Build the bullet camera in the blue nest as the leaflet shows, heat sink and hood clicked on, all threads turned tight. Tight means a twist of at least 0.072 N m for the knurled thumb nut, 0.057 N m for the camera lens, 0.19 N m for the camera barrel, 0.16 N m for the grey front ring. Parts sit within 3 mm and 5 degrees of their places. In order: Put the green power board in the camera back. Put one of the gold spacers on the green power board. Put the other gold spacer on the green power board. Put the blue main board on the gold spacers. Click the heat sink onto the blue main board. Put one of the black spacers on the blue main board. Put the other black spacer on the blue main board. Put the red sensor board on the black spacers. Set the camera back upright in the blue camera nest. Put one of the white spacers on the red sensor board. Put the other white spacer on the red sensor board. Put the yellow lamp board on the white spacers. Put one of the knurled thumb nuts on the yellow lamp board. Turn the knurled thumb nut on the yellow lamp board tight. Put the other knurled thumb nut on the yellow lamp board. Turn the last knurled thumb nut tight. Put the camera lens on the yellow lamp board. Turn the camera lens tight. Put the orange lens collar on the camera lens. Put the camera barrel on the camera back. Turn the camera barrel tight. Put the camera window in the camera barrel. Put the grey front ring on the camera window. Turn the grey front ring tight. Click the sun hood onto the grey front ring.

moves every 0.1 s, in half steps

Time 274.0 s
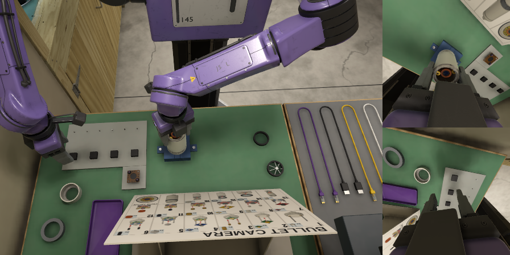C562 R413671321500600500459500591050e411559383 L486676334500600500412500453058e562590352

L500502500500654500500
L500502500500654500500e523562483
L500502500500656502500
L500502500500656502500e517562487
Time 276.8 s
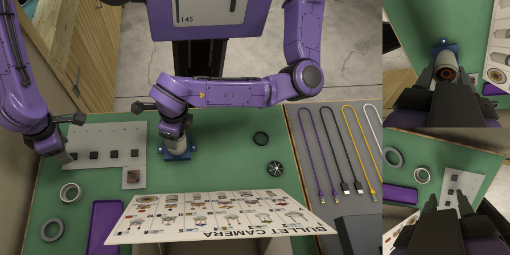C562 R413671321500600500459500591050e411559383 L486676333500600500470500405058e566640354

hold
L500500500500452500510e500492496
L500498500500402500509
L500498500500362500500e509464485
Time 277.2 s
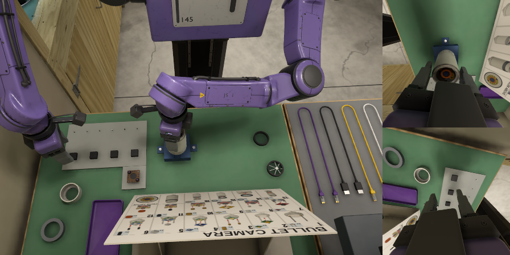C562 R413671321500600500459500591050e411560383 L486676333500600500489500401067e566639353

L500498500500346500500e509454484
L500498500500344500500e507456486
L500498500500342500500e509456487
L500498500500342500500
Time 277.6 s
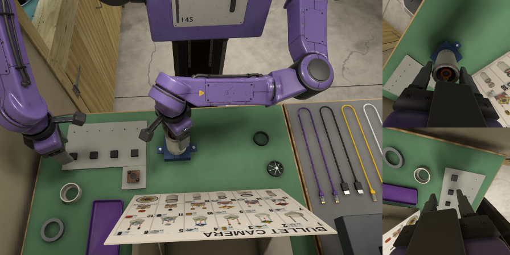C562 R413671321500600500459500591050e411560383 L486676333500600500568500427067e567632351

L500500500500342500500e507454490
L500500500500342500500
L500500500500342500500e502454492
L502498500500342500500e506454494
